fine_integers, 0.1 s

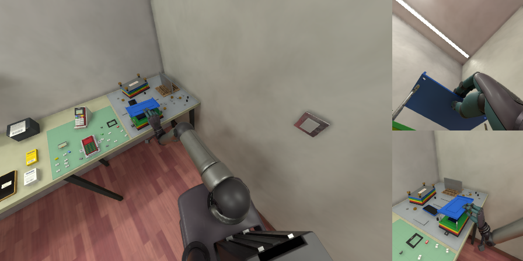R 725 280 974, 90 34 27, -23 -15 96, 0, tips 14 39 124, 23 54 126, 5 54 125, -10 43 56, -22 42 51. Base. Camera 15 134 1599, 58 -17 -80, -28 -96 0
72533,27958,97424,8908,12109,16659,0,1445,3916,12413,2312,5395,12567,483,5427,12508,-1030,4322,5601,-2216,4232,5087,0,0,0

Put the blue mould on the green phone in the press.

72526,28012,96979,8366,12593,16599,0,1661,5324,11914,2174,4447,12168,492,4485,11972,-1063,4266,5587,-2164,4192,5111,-4,-1,0
